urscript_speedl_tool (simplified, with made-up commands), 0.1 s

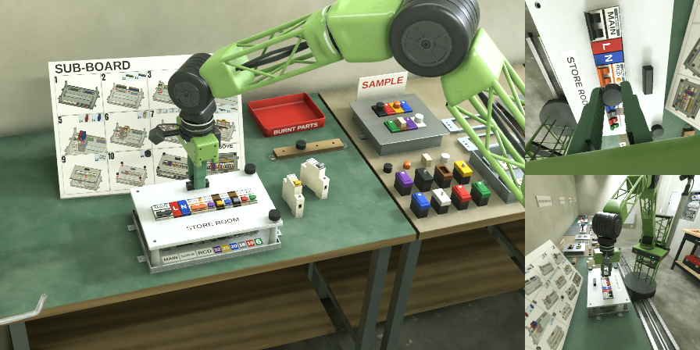R -82 1031 1292, 0 100 0, -42 0 91, 22. Base. Camera 1165, 3 61 79, 100 -5 0

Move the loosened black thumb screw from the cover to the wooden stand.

speedl(in_tool([-0.193, 0.132, 0.012, -0.03, -0.01, 0.31]), a=5)
rq_move(231)
set_base([0.000, 0.000, 0.00])
